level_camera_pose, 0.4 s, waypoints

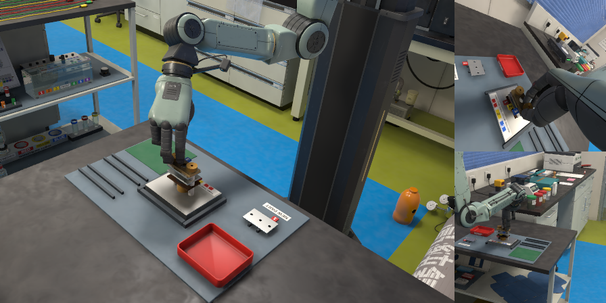R -71 527 768, -1 100 0, -14 0 -99, 13, tips 21 38 148, 31 69 149, 8 72 149, -14 52 68. Base. Camera 641, 4 56 83, 100 -8 0
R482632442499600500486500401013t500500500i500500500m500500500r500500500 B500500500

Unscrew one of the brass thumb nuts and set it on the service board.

R482632441500600499509499400000t499522493i498491497m500492496
